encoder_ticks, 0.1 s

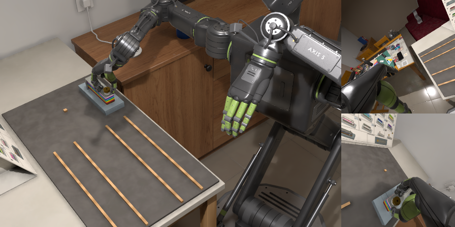R joints 94 105 -92 128 53 -96 92, 300 -531 929, -1 -1 -100, 31 -95 1, 36, tips 15 21 124, 24 72 125, 6 72 125, -10 40 65, -21 39 59. L joints 131 35 -78 114 99 -101 80, 365 91 1190, 0 0 -100, -100 0 0, 96, tips 15 12 123, 21 -106 124, 4 -106 125, -13 -107 122, -28 -104 102. Torso joints 360. Base. Camera 1082 577 1945, -53 -54 -65, -67 74 -6
3123,3239,1000,3506,2652,957,3098,36,15,21,124,24,72,125,6,72,125,-10,40,65,-21,39,59,3536,2451,1155,3350,3171,897,2961,96,15,12,123,21,-106,124,4,-106,125,-13,-107,122,-28,-104,102,360,0,0,2048

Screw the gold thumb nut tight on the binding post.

3145,3318,987,3514,2669,1118,2859,36,15,21,124,24,72,125,6,72,125,-10,40,66,-21,39,59,3535,2452,1154,3353,3170,898,2963,96,15,12,123,21,-106,124,4,-106,125,-13,-107,122,-28,-104,102,361,0,0,2048
